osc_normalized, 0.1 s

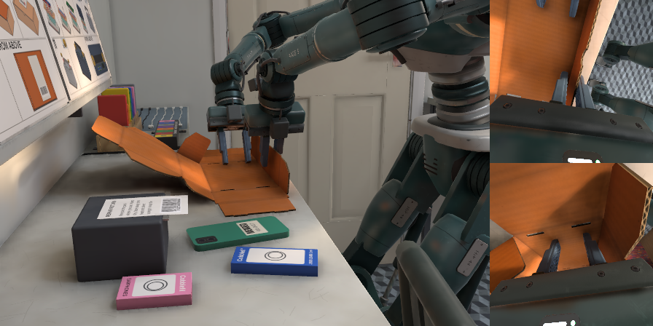R 441 -88 18, -1 47 -88, -100 -4 -1, 41. L 389 27 41, 2 -35 -94, -100 -5 0, 15. Base. Camera 612 1005 302, -17 -95 -26, -98 18 -3

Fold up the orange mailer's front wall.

[0.000, 0.000, 0.000, 0.000, 0.000, 0.000, 0.24, 0.000, 0.000, 0.000, 0.000, 0.000, 0.000, 0.75, 0.000, 0.000, 0.000]
